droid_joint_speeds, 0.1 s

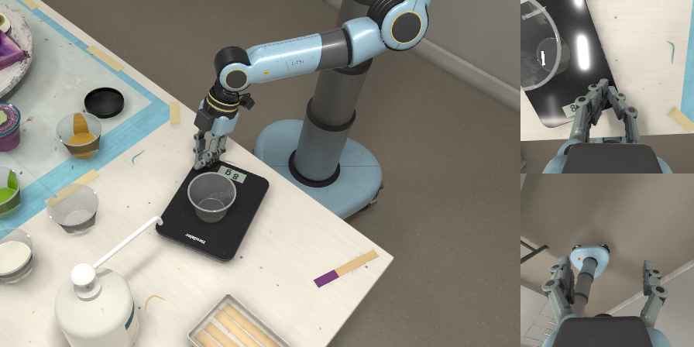R joints 29 0 86 0 -115 0, 515 -241 250, 0 0 -100, 0 -100 0, 104. L joints 5 22 73 10 -64 38, 439 467 39, 25 22 -94, 64 -76 -1, 0. Torso joints 703. Camera 465 1144 907, -14 -59 -80, -99 9 11

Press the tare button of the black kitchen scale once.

[0.00, 0.00, 0.00, 0.00, 0.00, 0.00, 0.00, 0.02, -0.01, -0.06, -0.01, 0.04, -0.01, 1.00, 0.000]
